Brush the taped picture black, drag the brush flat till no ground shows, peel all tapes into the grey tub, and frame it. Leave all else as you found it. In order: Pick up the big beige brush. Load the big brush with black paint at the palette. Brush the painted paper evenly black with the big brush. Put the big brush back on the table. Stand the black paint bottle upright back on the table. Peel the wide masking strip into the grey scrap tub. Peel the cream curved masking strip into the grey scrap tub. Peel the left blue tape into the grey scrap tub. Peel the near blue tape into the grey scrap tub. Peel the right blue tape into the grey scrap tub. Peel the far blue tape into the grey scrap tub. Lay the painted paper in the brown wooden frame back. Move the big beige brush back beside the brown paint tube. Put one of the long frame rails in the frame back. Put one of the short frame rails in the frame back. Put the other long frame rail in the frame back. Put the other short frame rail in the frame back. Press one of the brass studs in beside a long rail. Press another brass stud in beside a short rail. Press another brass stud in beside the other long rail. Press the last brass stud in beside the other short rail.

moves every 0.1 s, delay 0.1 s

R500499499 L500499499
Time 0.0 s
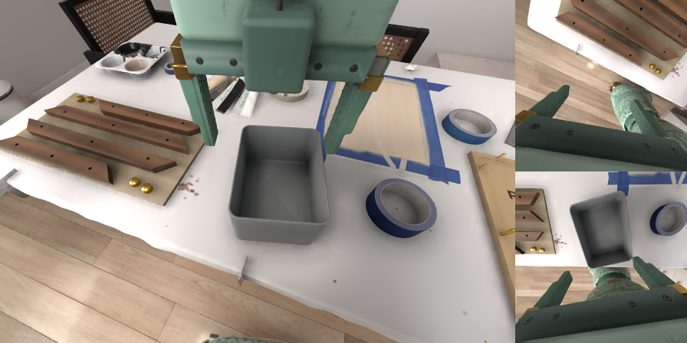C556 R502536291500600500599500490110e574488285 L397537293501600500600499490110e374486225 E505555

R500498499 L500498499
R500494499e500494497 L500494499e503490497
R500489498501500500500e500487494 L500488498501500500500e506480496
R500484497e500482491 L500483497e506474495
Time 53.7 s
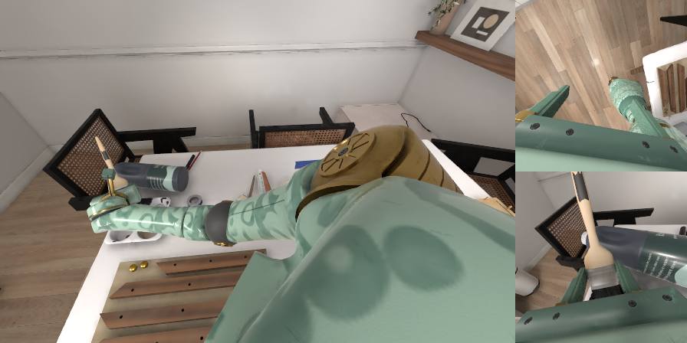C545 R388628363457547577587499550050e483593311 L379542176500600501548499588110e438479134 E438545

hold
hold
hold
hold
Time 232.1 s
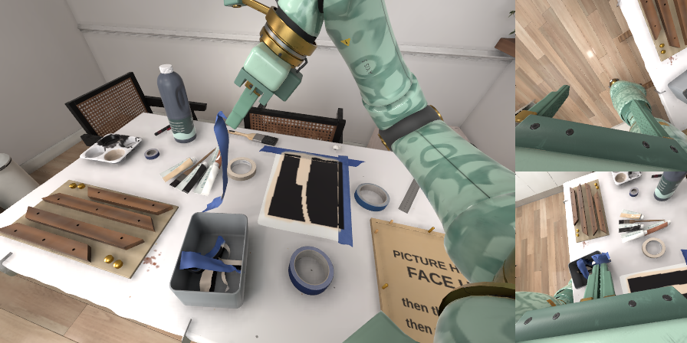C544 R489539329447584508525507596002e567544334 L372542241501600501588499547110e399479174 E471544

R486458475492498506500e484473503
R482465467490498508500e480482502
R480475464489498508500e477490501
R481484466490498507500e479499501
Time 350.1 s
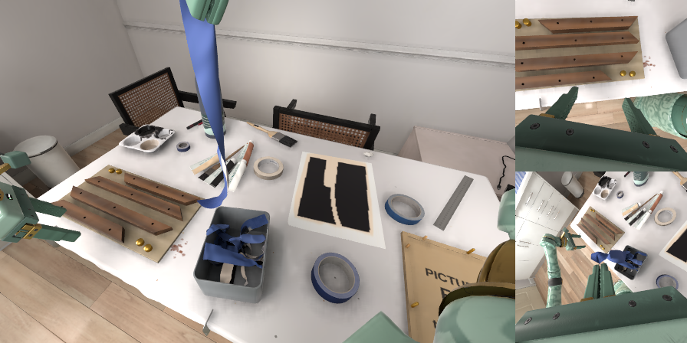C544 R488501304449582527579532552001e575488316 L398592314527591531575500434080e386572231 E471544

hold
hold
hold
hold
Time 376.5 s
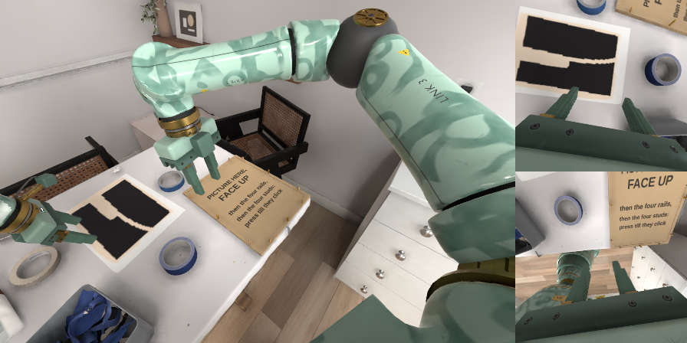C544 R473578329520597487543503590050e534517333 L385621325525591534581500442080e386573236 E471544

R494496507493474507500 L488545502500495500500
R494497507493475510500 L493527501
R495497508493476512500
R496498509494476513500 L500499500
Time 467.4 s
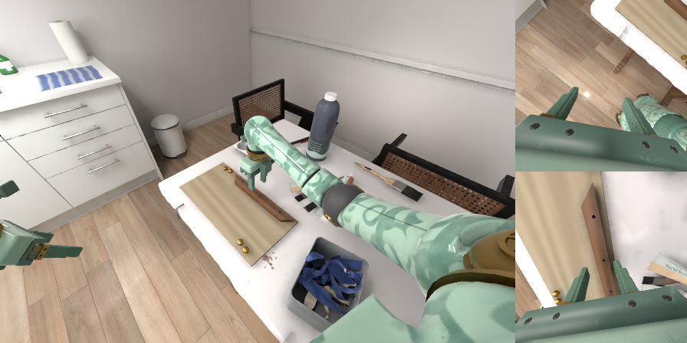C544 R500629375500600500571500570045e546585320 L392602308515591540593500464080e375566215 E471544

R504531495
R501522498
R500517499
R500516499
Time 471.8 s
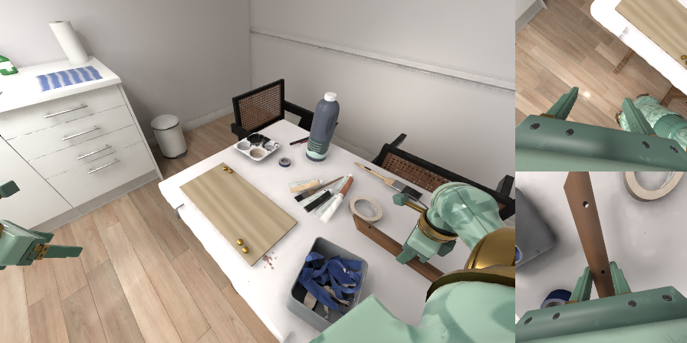C544 R597629310501600501574498567032e606588239 L392603308515591540593500464080e375566216 E471544

R552500463500501499500e483500468
R551501463e486498475
R552500462e489497480
R552500461e492497485
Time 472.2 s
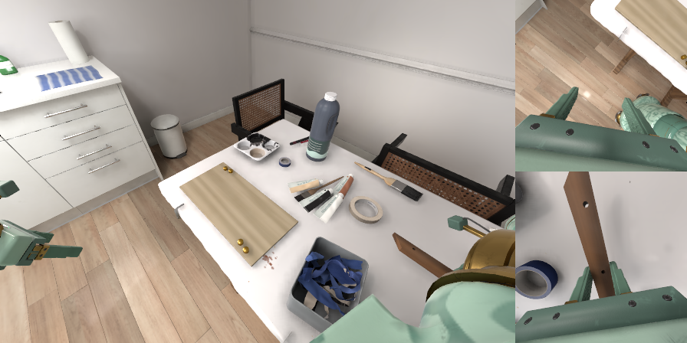C544 R620629294501600501574498567032e600587225 L392602308515591540593500464080e375566215 E471544

R551501461e495497490
R551500462e499496494
R551500462e503495498
R551500462e507495502
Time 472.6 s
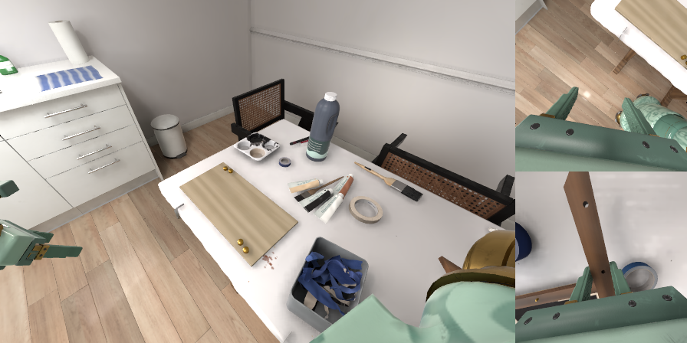C544 R642629277501600501574499567032e598586220 L392602308515591540593500464080e375566215 E471544

R551500461500499500500e511494505
R550500461499499500500e515491508
R546501464e517489510
R529500478e511493507
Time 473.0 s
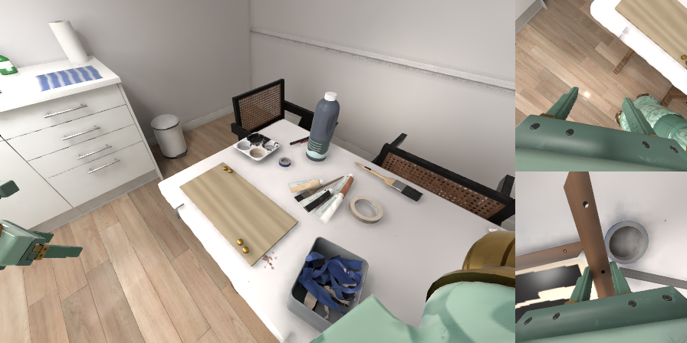C544 R664629261499600500574500568032e603582223 L392602308515591540593500464080e375566215 E471544

R510499492
hold
hold
hold
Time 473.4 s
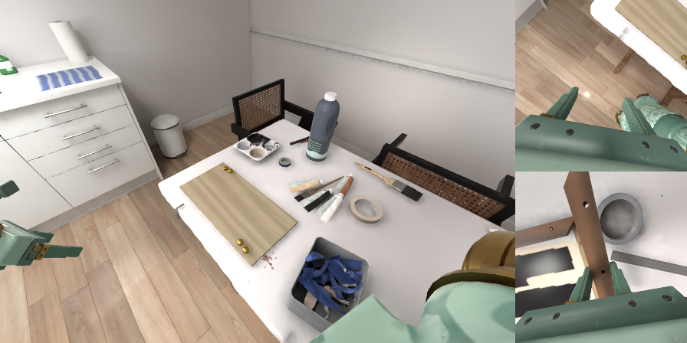C544 R671629255500600500574500568032e606581224 L392602308515591540593500464080e375566215 E471544

hold
R501500500
hold
hold
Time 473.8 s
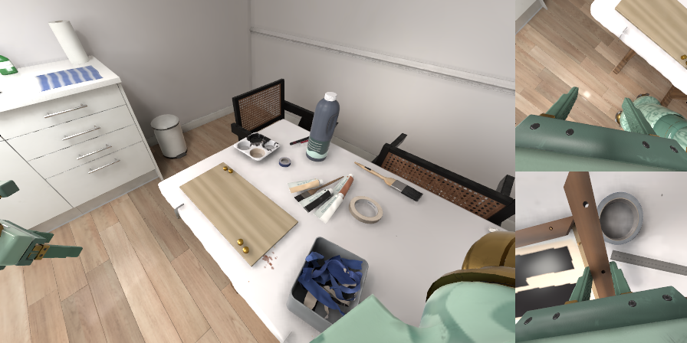C544 R672630255500600500574500568032e606581225 L392602308515591540593500464080e375566215 E471544

R500500499
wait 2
R501505486
R502510472
R502512468
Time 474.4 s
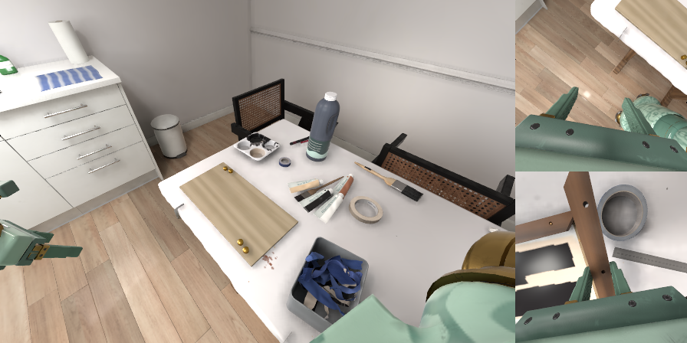C544 R672631250500600500574500568032e605581224 L392602308515591540593500464080e375566215 E471544

R501512469
R501510476
R501509483500501500500
R501507491
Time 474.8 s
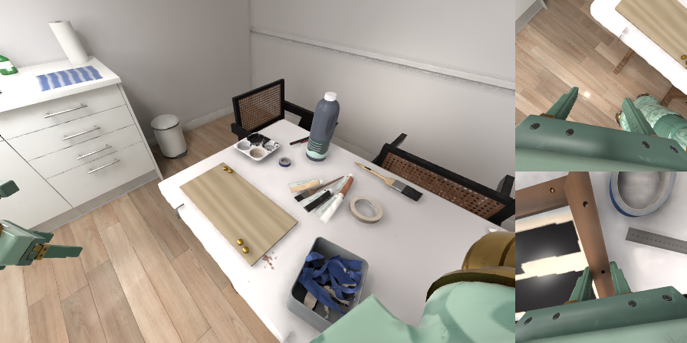C544 R672637239500600500574500567032e602581221 L392602308515591540593500464080e375566216 E471544

R500505498
R500507500
R500509500
R500507500
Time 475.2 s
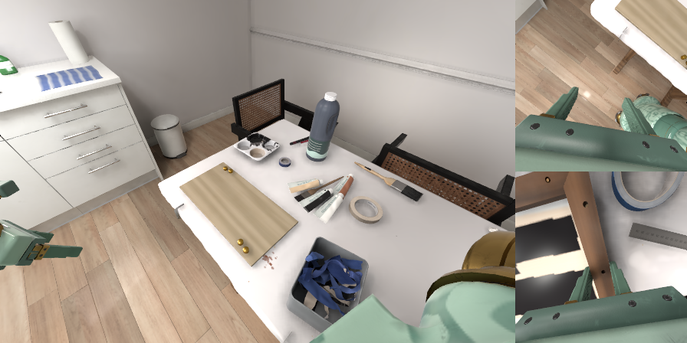C544 R673640237500600500574500567032e602582221 L392602308515591540593500464080e375566215 E471544

hold
hold
R500505500
R500510500
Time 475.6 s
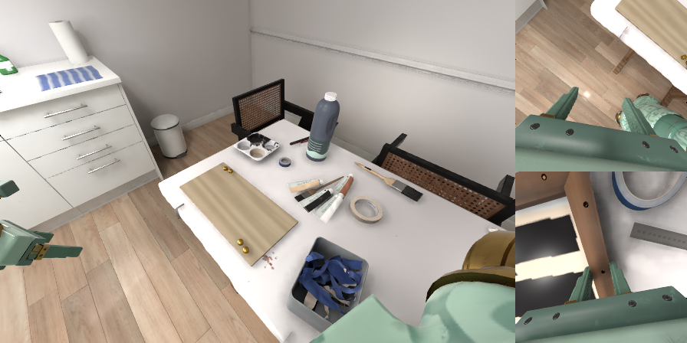C544 R673641237500600499574500567032e602582222 L392602308515591540593500464080e375566215 E471544

R500512500
R500514500
hold
R500514499
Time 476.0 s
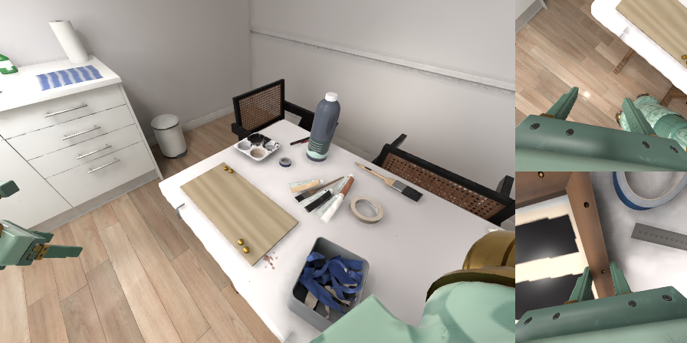C544 R674643238500600500574500567032e604583223 L393603308515591540593500464080e376566216 E471544

hold
hold
R500509500e496505503
R500505500e497504502
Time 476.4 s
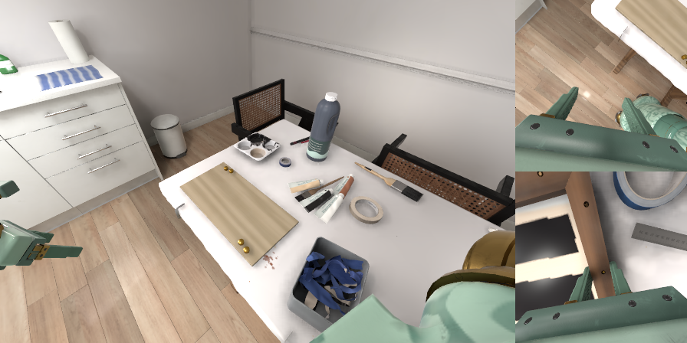C544 R673643238500600500574500567032e603583223 L393603308515591540593500464080e376566216 E471544

R500501500e498502500
R500498500
R500498500500500500500
hold
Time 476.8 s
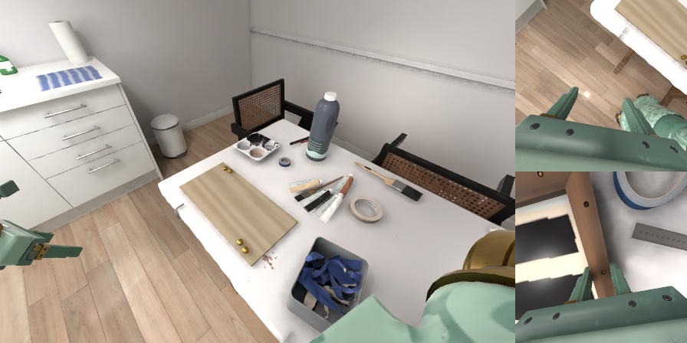C544 R672643238499600499574501567032e602583223 L392602308515591540593500464080e375566215 E471544

R500502500501499500500
R500506500
R500510500
R500513500
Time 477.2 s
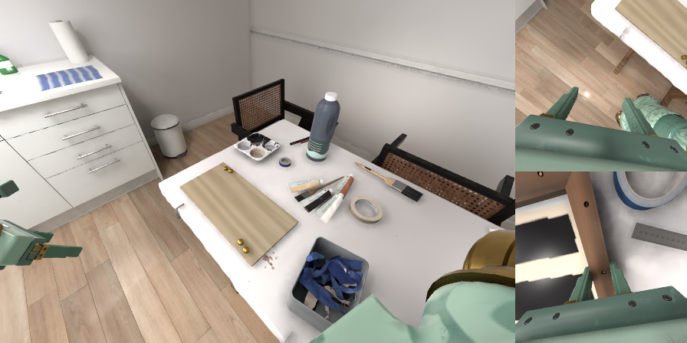C544 R673643238500600500574500568032e603583223 L393603308515591540593500464080e376566216 E471544

R500514500
R500514500500500500500
hold
hold
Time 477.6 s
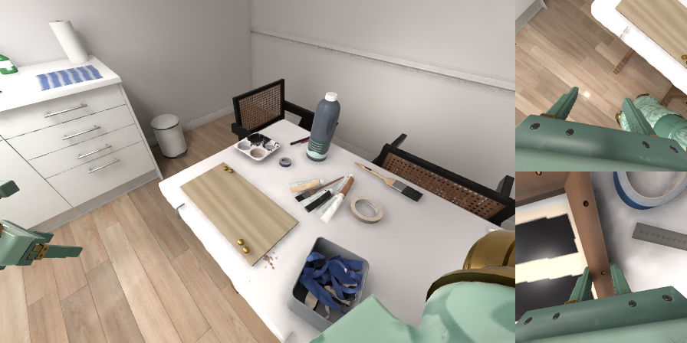C544 R673644238500600500574500567032e603583223 L393603308515591540593500464080e376566216 E471544

R500509500
R500506500500499500510
R500503500
R500498500
R499482500
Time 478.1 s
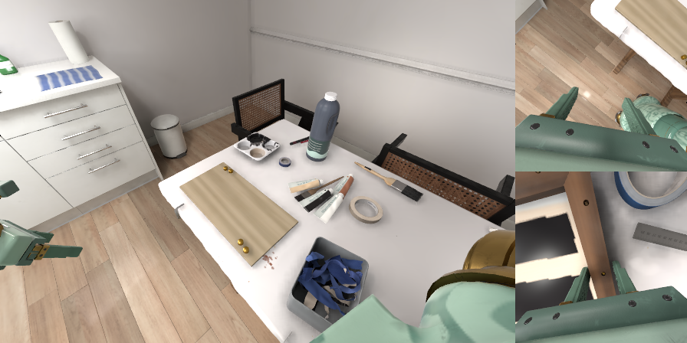C544 R672644238500600500573500568042e602583223 L392602308515591540593500464080e375566215 E471544

R501470498500500500500
R508471492
R516478484
R522486477e517484506
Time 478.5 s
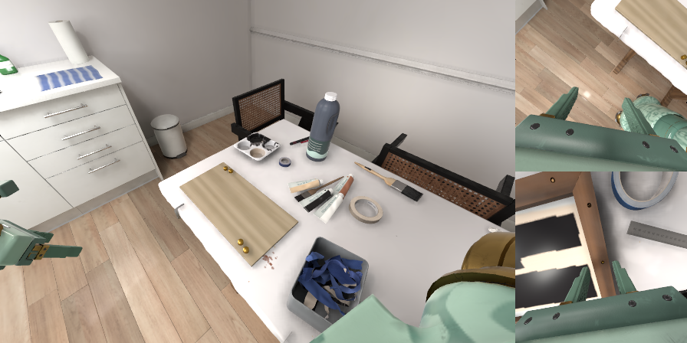C544 R674634236500600500573500568042e604579220 L392602308515591540593500464080e375566216 E471544

R526491472
R528493471
R527493473500500499500
R516496483
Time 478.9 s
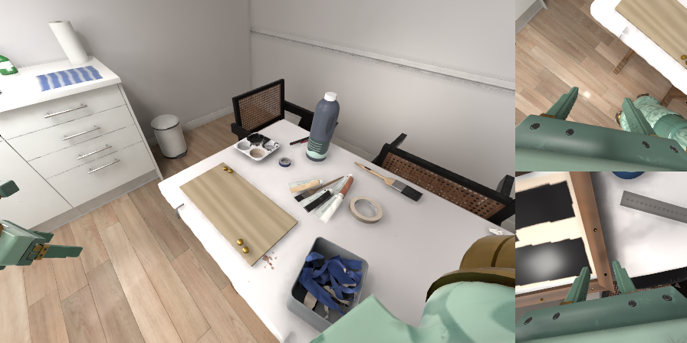C544 R685629225499600500573501568042e613570224 L392602308515591540593500464080e375566216 E471544

hold
hold
hold
R496507490495501495477
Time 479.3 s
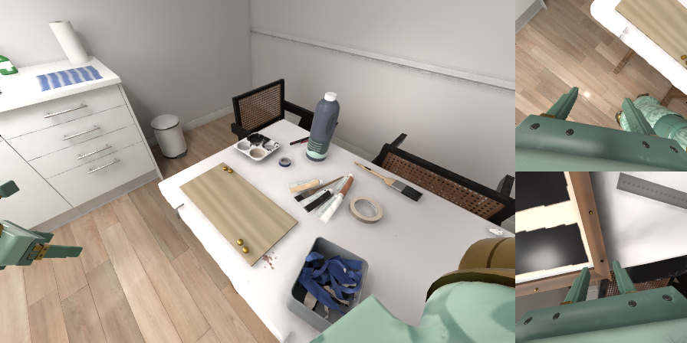C544 R689628220500600500573500568042e617565227 L392602308515591540593500464080e375566216 E471544

R491514482490501491460
R489517482490500491470
R492517485492500492500
R496517492495500495500
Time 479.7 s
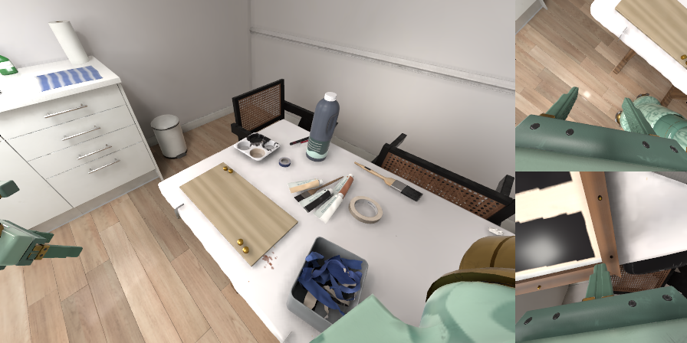C544 R685634214511599487574500568000e606574218 L392602308515591540593500464080e375566216 E471544

R498517497
R499517499
R500516500
R501509500
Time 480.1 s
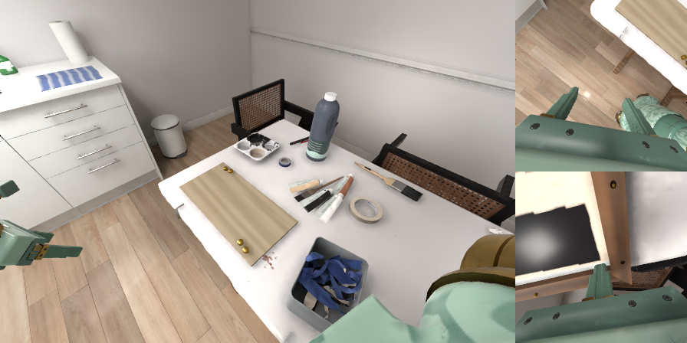C544 R684642212514598484573500568000e605577219 L392602308515591540593500464080e375566216 E471544

R502502500
R503500500
R503500500
R503499500
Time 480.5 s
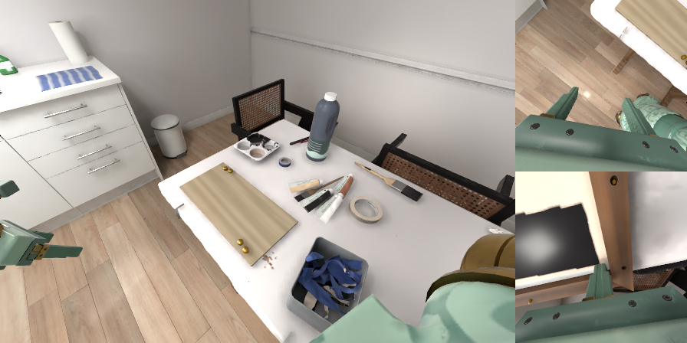C544 R685643212514598485573500568000e606576220 L392602308515591540593500464080e375566216 E471544

R503499500
R503500499
R503500498
hold
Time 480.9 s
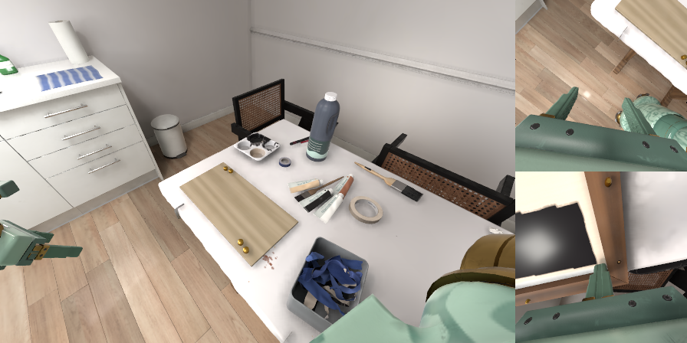C544 R686643213514598485574500568000e608576221 L392602308515591540593500464080e375566215 E471544

hold
hold
R497494499
R495487499
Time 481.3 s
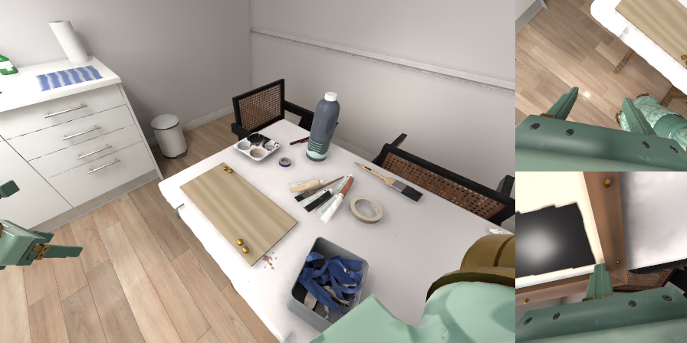C544 R687643212514598485573500568000e608575221 L392602308515591540593500464080e375566215 E471544

R496476500e493499490
R496469503500500500510
R485477521500500500509
R471489541500499500514
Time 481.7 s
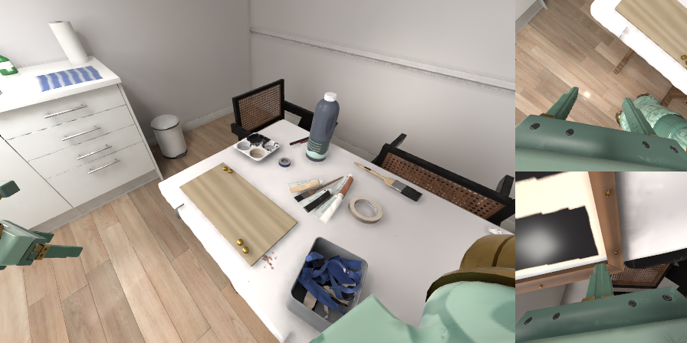C544 R682632217515598484574499568008e602576215 L392603308515591540593500464080e375566216 E471544

R464494550501499500500e477519494
R463495551501499501507e481518499
R464496551501499501500e487514502
R463497551502499501507e490511503
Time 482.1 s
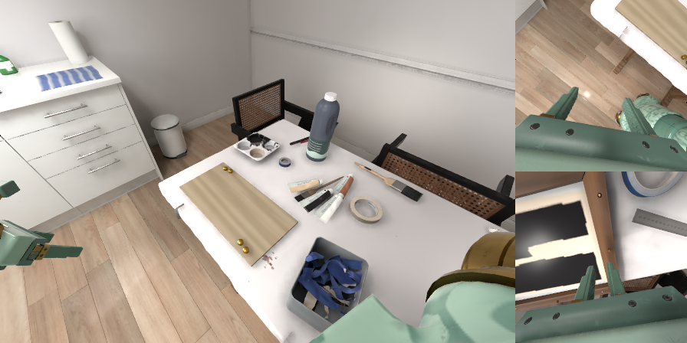C544 R669629236516598485573498569021e595582214 L392603308515591540593500464080e375566216 E471544

R462497551e494509504
R462497551501498502500e499507506
R462497551501498502500e503505508
R462497550e506503510
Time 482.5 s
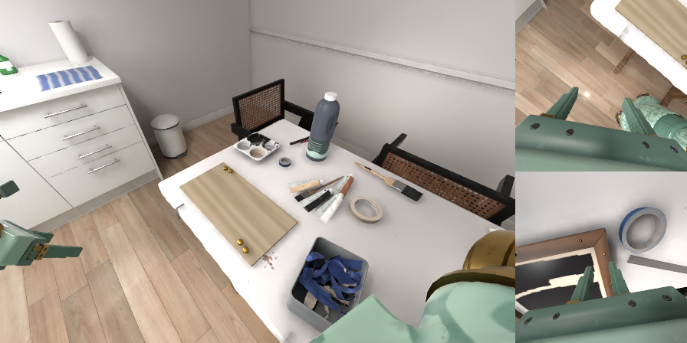C544 R651627261517598487571497570028e592587216 L392602308515591540593500464080e375566215 E471544

R461497549501499502500e510501511
R459498549502498502500e514499514
R459498548e517498517
R458498548501498502500e521497522
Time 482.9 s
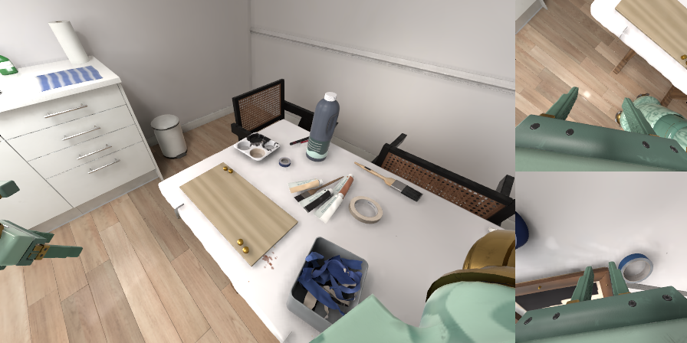C544 R635626279516598489570496571028e596587220 L392603308515591540593500464080e375566216 E471544

R457499547501498502500e524495526
R455499546502499502500e524495531
R454499544502499503500e523495536
R453499543501498503500e522495543
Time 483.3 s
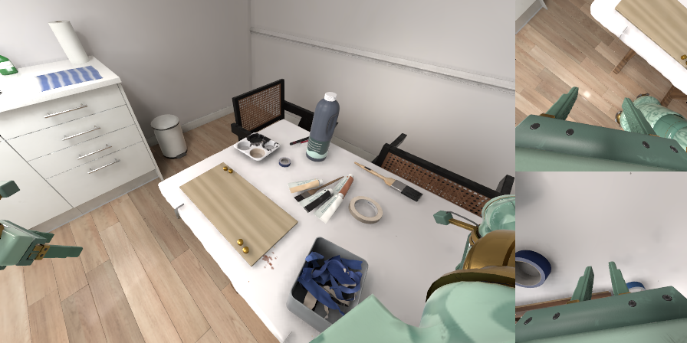C544 R616626300515598492568496573028e606585231 L392603308515591540593500464080e375566216 E471544

R452500541501498502500e519495548
R450500540501498502500e515495552
R449500538501498503500e509496554
R448501536502499503500e502497555
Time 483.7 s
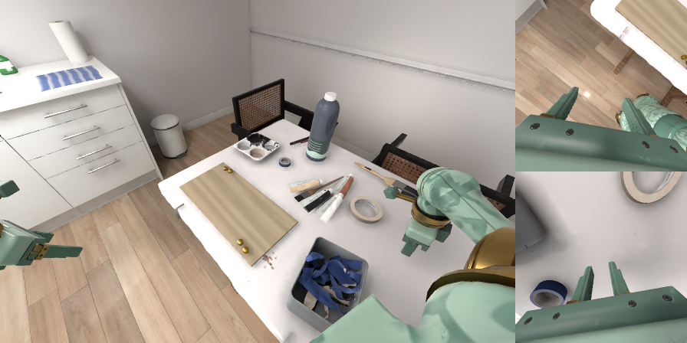C544 R595626318513599493566496575028e615582252 L392602308515591540593500464080e375566215 E471544

R445501533502499503500e496498556
R445501531501498503500e490499555
R444502528501498503500e482502553
R442502525501499503500e475508548
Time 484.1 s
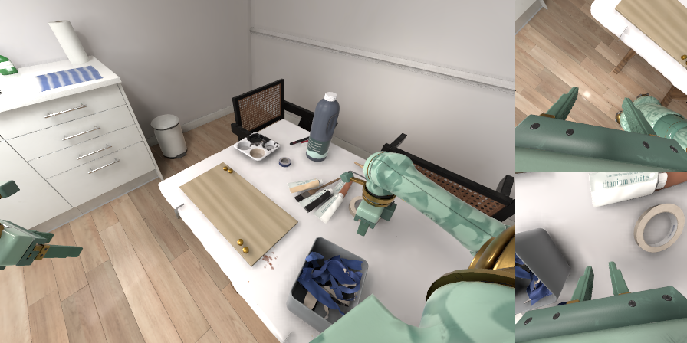C544 R572627332511599495564497576028e613581277 L392603308515591539593500464080e375566216 E471544

R441502521502499503500e467513542
R440503518502499503500e461516535
R438504514501499503500e455518530
R437504511501499503500e452518526
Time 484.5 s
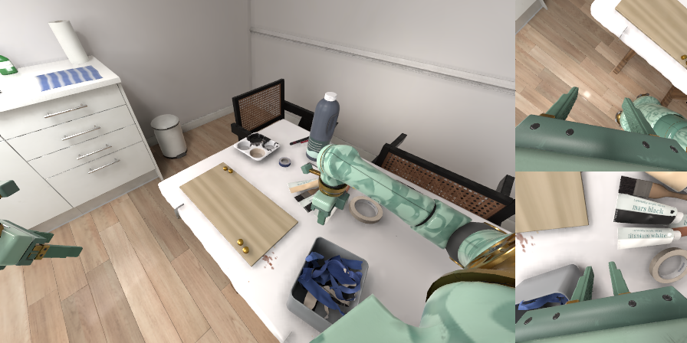C544 R546629341508600497563497577028e600586296 L392602308515591540593500464080e375566216 E471544

R437504507501498503500e453513523
R437505503501498503500e455507522
R437505499501499503500e453507516
R437505496e448510509
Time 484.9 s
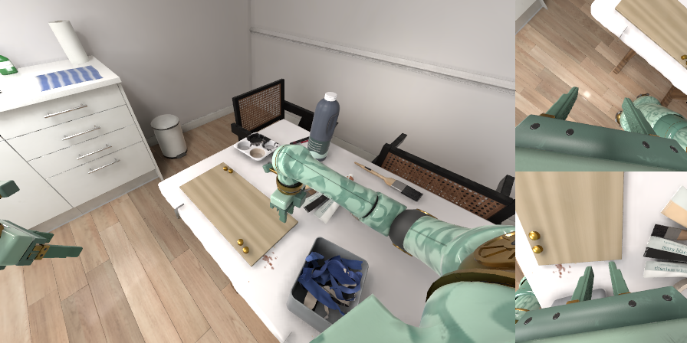C544 R518631343504600498562499579028e579591307 L392602308515591539593500464080e375566215 E471544

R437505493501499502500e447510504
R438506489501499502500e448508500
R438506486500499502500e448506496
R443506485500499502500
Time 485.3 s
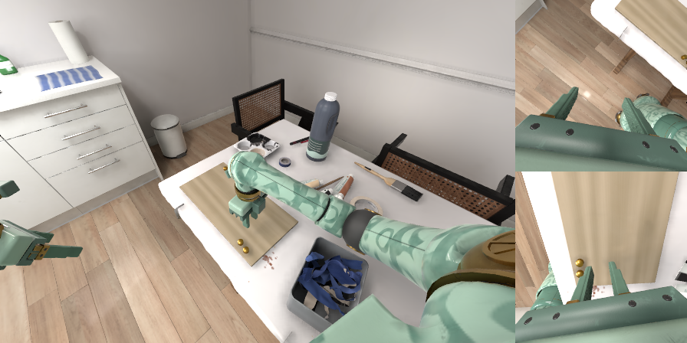C544 R491634340502600499561499579028e556595310 L392603308515591539593500464080e375566215 E471544

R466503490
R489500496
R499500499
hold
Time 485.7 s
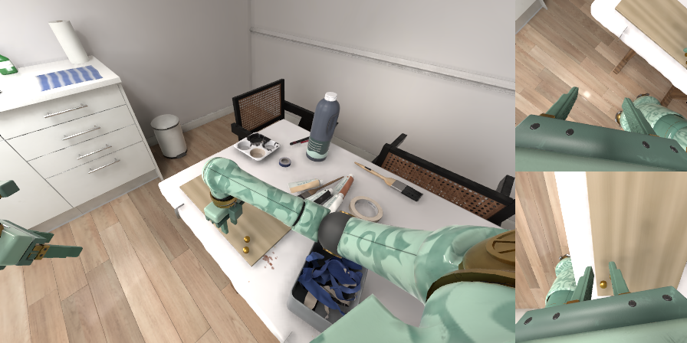C544 R479635337501600499560500580028e543595309 L392602308515591540593500464080e375566215 E471544

hold
R500500500
R512504500
R533510498501500501500
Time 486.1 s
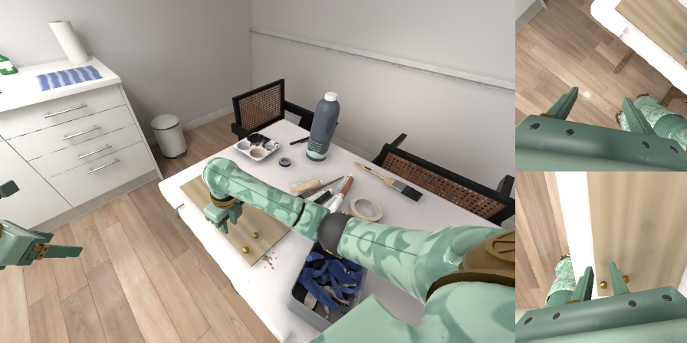C544 R479635337501600499560500580028e543595309 L392602308515591540593500464080e375566215 E471544

R545515497
R544517498
R530519499
R513521500
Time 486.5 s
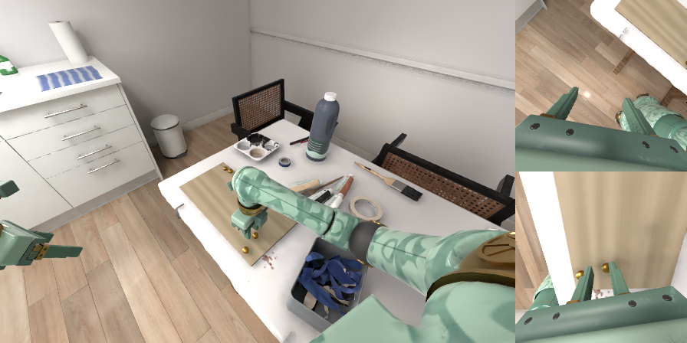C544 R496642336499600500560500580028e559598305 L392602308515591540593500464080e375566215 E471544

R503517500e500506491
hold
hold
R500502499500501500472
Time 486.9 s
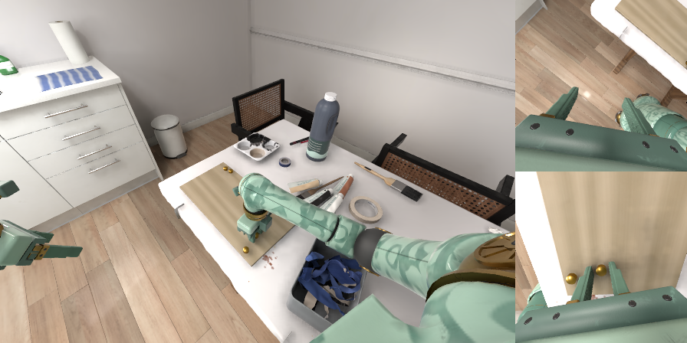C544 R498647336500600500560500580028e562600302 L392602308515591540593500464080e375566216 E471544

hold
hold
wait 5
R500488499
R500473499
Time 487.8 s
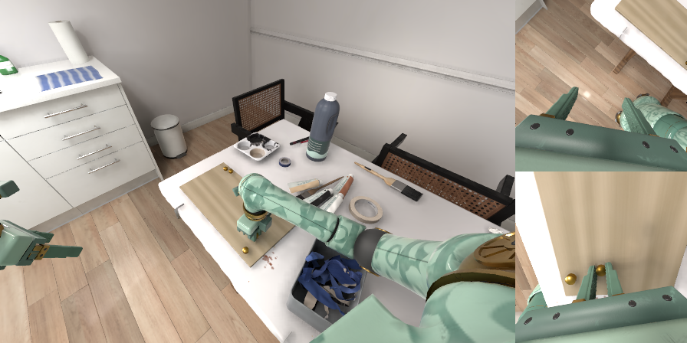C544 R498647336500600501561499580017e562600302 L392602308515591540593500464080e375566216 E471544

R500465500
R505466499
R526471500498504503500
R548476500497508506500e552487497
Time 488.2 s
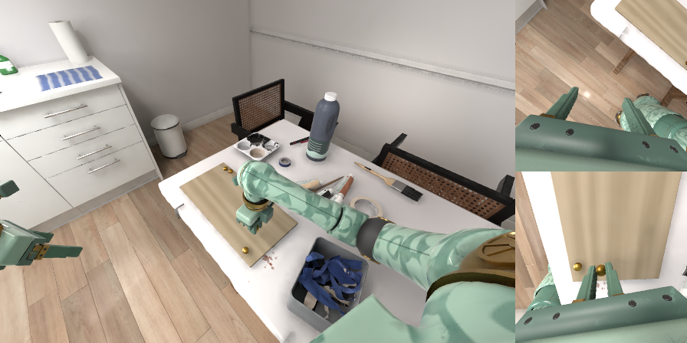C544 R499634336500600501561500579017e564596307 L392602308515591540593500464080e375566215 E471544

R560479497496510506500e561485488
R562481493496510505500e563480482
R561483490496511505500e562476476
R560485486496511504500e560473469
